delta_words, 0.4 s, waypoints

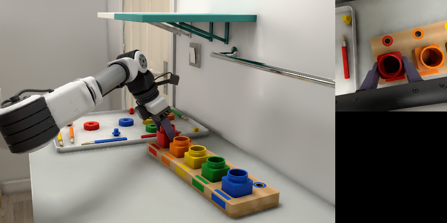R 0 335 1017, 41 89 21, 46 0 -89, 49. Base. Camera 402, 0 26 97, 100 -1 0

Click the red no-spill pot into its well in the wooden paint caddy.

R right 3 down 26 away 2 tipaway 0 close 9 B500500500
